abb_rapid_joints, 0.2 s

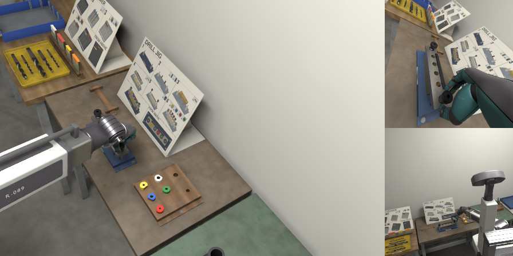R joints -24 78 50 24 -49 -44, 574 309 94, 0 -2 -100, 56 83 -1, 34, tips 15 23 122, 24 72 123, 6 72 122, -9 32 78, -18 32 69. Torso joints 704. Base. Camera 361 -523 1093, 36 59 -72, 89 -44 9
MoveAbsJ [-24.0,78.3,50.3,24.1,-48.8,-43.6], vmax, fine, tool0;
g_MoveTo 33.7;
Set_thumb [15.1,22.9,121.9];
Set_index [24.0,71.7,123.0];
Set_middle [6.1,71.6,122.4];
Set_ring [-8.6,31.6,77.9];
Set_little [-17.6,31.9,69.3];
Set_torso [704.0];
Set_base [0.0,0.0,0.0];

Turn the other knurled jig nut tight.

MoveAbsJ [-20.4,79.2,100.1,36.6,-67.3,-77.2], vmax, fine, tool0;
Set_thumb [14.9,23.1,121.9];
Set_index [24.0,71.6,123.0];
Set_middle [6.1,70.9,122.4];
Set_ring [-8.6,31.5,77.4];
Set_little [-17.4,31.7,69.6];
